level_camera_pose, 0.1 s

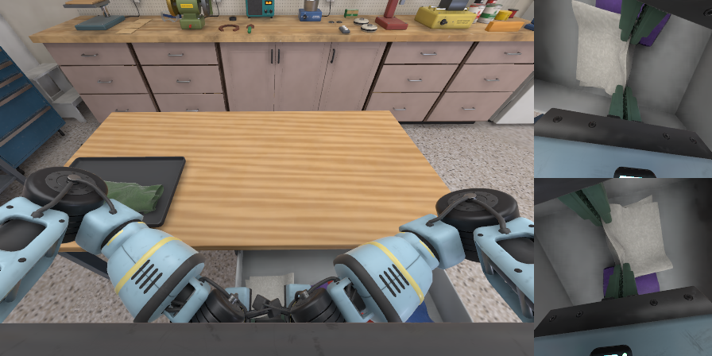R 46 588 83, -17 97 18, 3 -18 98, 3. L -41 590 74, 19 97 15, 1 15 -99, 3. Base. Head 0 49. Camera 1360, 0 75 66, 100 0 0
R512647271483597518503482598003 L490648268519597515501515401003 B500500500 E500500

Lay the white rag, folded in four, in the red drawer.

R512648268483597516503485599000 L490649266519597512500513401000
